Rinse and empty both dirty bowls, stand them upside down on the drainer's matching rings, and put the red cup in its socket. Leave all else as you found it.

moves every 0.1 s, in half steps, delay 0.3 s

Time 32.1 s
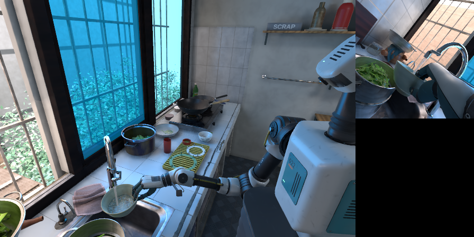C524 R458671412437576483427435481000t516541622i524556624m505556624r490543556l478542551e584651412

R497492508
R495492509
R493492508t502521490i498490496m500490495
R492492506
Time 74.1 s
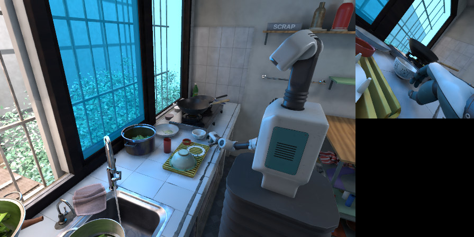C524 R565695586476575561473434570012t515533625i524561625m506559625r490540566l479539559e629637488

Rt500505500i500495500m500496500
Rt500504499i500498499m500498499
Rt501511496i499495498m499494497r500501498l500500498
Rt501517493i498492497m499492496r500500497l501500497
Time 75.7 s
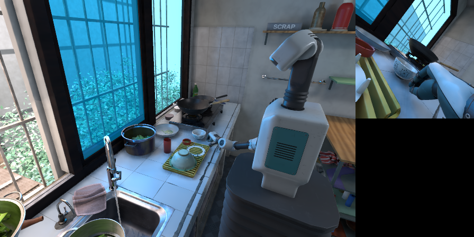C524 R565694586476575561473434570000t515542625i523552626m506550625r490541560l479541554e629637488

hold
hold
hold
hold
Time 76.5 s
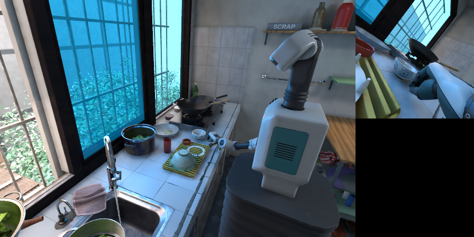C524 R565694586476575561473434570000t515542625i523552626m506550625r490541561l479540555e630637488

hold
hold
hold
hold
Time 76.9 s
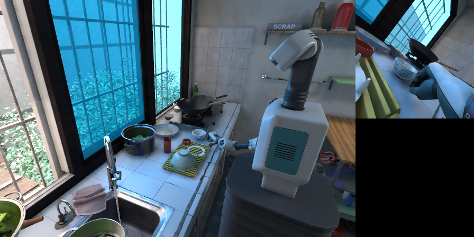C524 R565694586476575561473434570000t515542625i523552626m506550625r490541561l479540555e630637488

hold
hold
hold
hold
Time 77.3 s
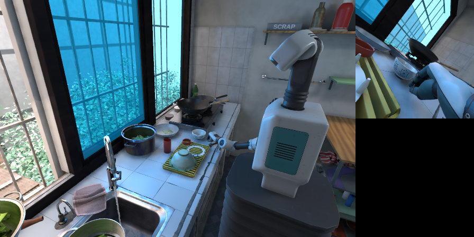C524 R565694586476575561473434570000t515542625i523552626m506550625r490541561l479540555e630637488

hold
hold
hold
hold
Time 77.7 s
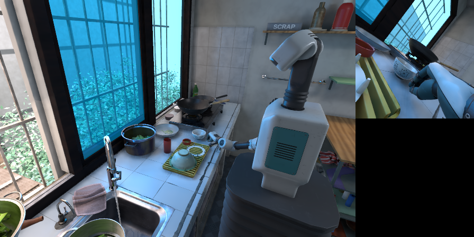C524 R565694586476575561473434570000t515542625i523552626m506550625r490541561l479540555e630637488

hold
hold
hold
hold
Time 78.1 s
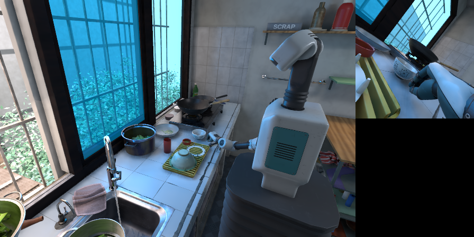C524 R565694586476575561473434570000t515542625i523552626m506550625r490541561l479540555e630637488

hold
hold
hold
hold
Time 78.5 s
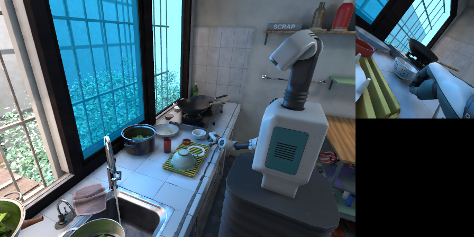C524 R565694586476575561473434570000t515542625i523552626m506550625r490541561l479540555e630637488

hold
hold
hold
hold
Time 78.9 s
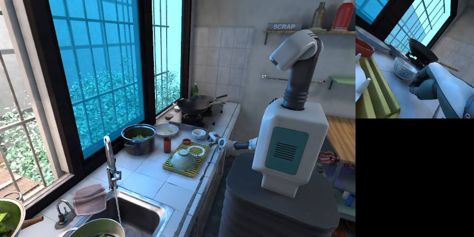C524 R565694586476575561473434570000t515542625i523552626m506550625r490541561l479540555e630637488

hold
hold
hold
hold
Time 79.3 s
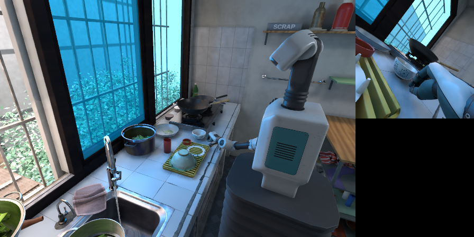C524 R565694586476575561473434570000t515542625i523552626m506550625r490541561l479540555e630637488

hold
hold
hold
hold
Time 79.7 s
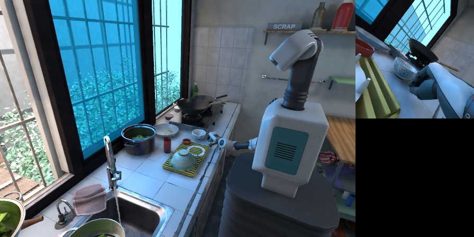C524 R565694586476575561473434570000t515542625i523552626m506550625r490541561l479540555e630637488

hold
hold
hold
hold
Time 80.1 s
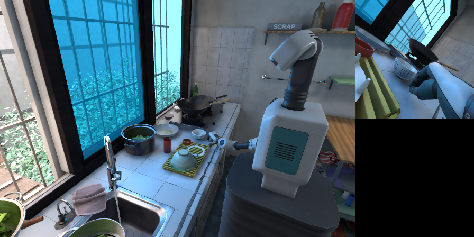C524 R565694586476575561473434570000t515542625i523552626m506550625r490541561l479540555e630637488

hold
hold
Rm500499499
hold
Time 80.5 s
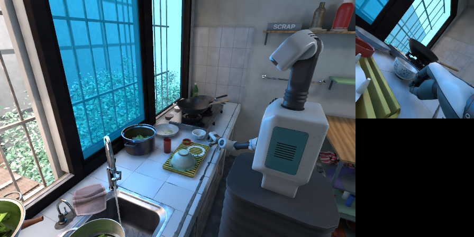C524 R565694586476575561473434570000t515542625i523552626m506550625r490541561l479540555e630637488

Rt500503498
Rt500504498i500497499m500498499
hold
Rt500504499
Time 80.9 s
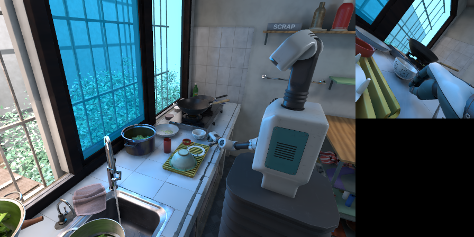C524 R565694586476575561473434570000t515543625i523552626m506551625r490541561l479540555e630637488

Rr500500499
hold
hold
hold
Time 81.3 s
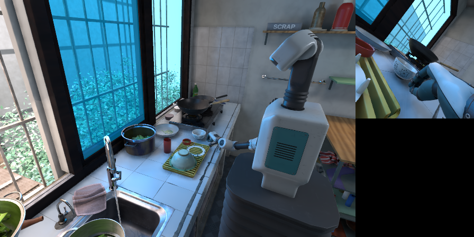C524 R565694586476575561473434570000t515542624i524551626m506551625r490541561l479540555e630637488

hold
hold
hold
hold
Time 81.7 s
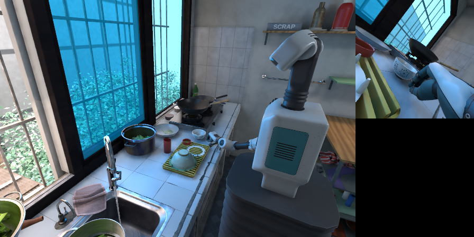C524 R565694586476575561473434570000t515543624i524551626m506551625r490541560l479540555e630637488

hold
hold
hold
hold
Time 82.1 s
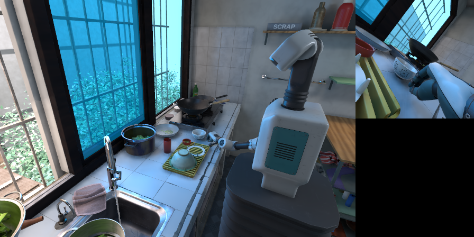C524 R565694586476575561473434570000t515543624i524551626m506551625r490541560l479540555e630637488

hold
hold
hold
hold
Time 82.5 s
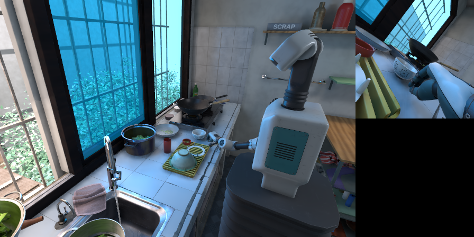C524 R565694586476575561473434570000t515543624i524551626m506551625r490541560l479540555e630637488

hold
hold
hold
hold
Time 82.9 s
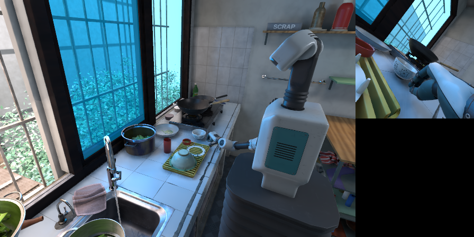C524 R565694586476575561473434570000t515543624i524551626m506551625r490541560l479540555e630637488

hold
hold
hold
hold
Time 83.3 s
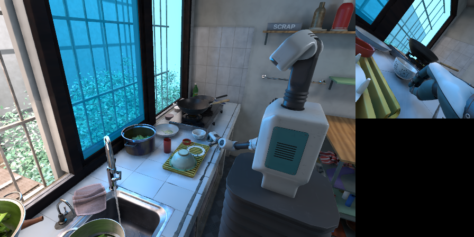C524 R565694586476575561473434570000t515543624i524551626m506551625r490541560l479540555e630637488

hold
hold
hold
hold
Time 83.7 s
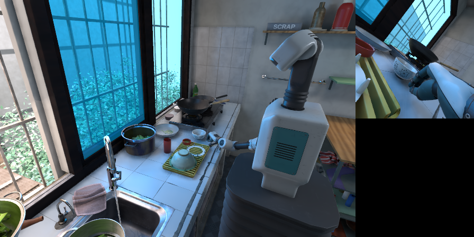C524 R565694586476575561473434570000t515543624i524551626m506551625r490541560l479540555e630637488

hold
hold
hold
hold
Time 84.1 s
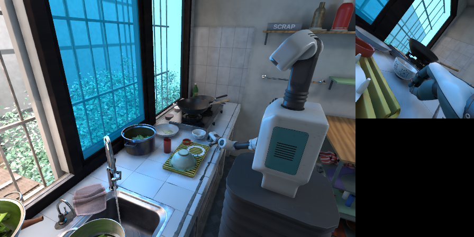C524 R565694586476575561473434570000t515543624i524551626m506551625r490541560l479540555e630637488

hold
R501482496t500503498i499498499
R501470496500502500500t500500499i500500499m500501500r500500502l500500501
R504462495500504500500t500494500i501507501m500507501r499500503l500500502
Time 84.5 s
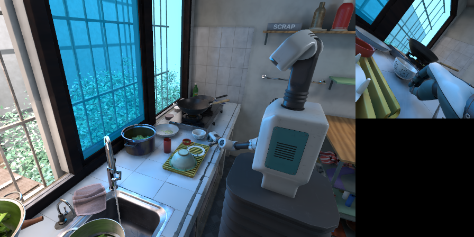C524 R565694586476575561473434570000t515543624i524551626m506551625r490541560l479540555e630637488

R504462495500504500500t500493501i501507501m500508501r499500504
R501462496500504500500t500489501i500511500m500511500r500500502l500500502
R501462496500504500500t500494500i499505499m500505499r500500502l500500502
R501462496501504498500t500492500i499508500m500508500r500500502
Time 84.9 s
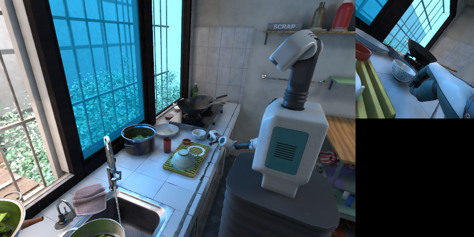C524 R565690586476575561474434571000t515541624i524553625m506552625r490541562l478540556e632637487

R503462497501504498500t500496500i500504500m500504500
R501464496500504500500t500493500i500507500m500507500r500499501l501500501
R503464497500506500500
R502464494t500493500i500506500m500506500l501499501
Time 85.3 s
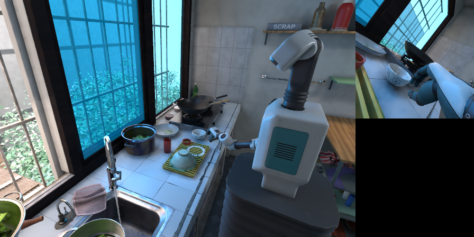C524 R566684586478576562475435571016t515531624i524562625m506562625r490541565l478540558e636636486

R501464496501504498500i500504500m500504500
R500476497t500497500
hold
hold
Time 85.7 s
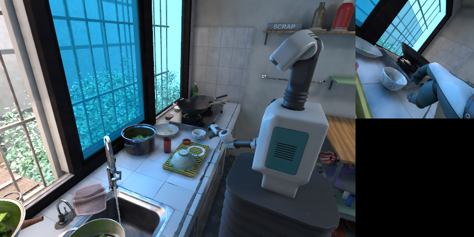C524 R567677585480576562477435572030t515524624i524570625m506569625r490540566l479539559e639636486

hold
R500496497
hold
B500498502
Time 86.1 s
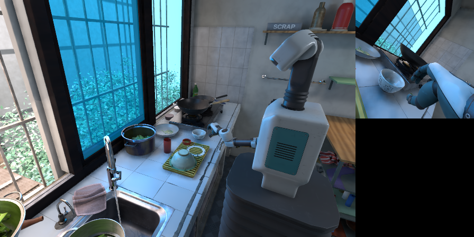C524 R567674585481576563478435572035t515521624i524572625m506572625r490540566l479539560e639635486

B501491512
B502482526
B503476533
B502479528
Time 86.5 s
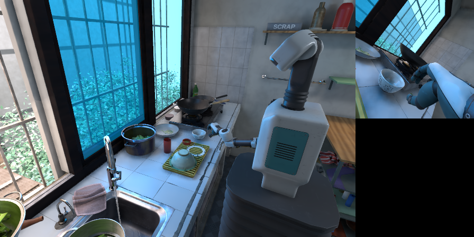C524 R567674585481576563478434572035t515521624i524572625m506572625r490540566l479539560e640635486

B501489514
R496490490500500500500
hold
hold
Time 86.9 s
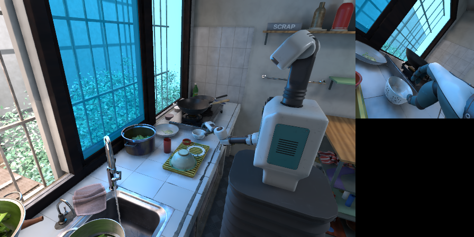C524 R555675591476576561472435570035t515521624i524572625m506572625r490540566l479539560e635635497

hold
hold
hold
hold
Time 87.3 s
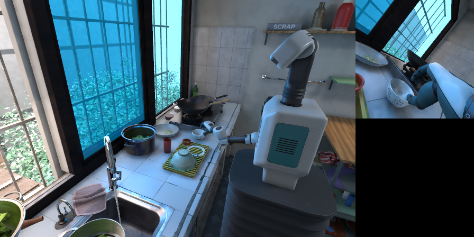C524 R554674589476576561471435570035t515521624i524572625m506572625r490540566l479539560e635635498

hold
hold
R499496496
hold
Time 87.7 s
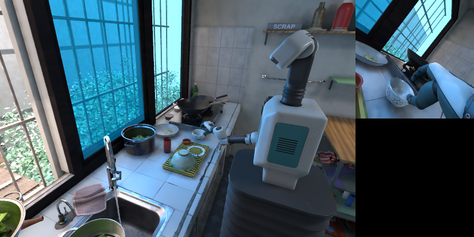C524 R554675591476576560472435570035t515521624i524572625m506572625r490540566l479539560e635635498

hold
hold
hold
hold
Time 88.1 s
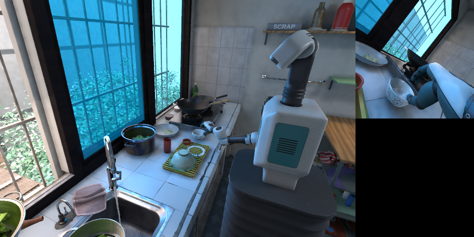C524 R554674590476576561472435570035t515521624i524572625m506572625r490540566l479539560e635635498

hold
hold
hold
hold
